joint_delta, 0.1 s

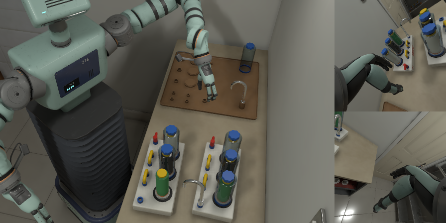R joints 39 74 10 110 114 -123 68, 471 -403 1127, 0 0 -100, 100 0 0, 81, tips 13 -10 103, 18 89 104, 3 90 105. L joints 87 97 -75 123 101 -59 48, 472 287 1050, 0 -1 -100, -94 34 0, 54, tips 13 -6 104, 18 -73 106, 3 -73 105. Torso joints 242. Base. Camera 951 -449 1906, -45 50 -74, 74 67 0

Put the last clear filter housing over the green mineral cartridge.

R501500499500500500500500 L473571498492511521476501t500500500i500500500m500499500 B500500500
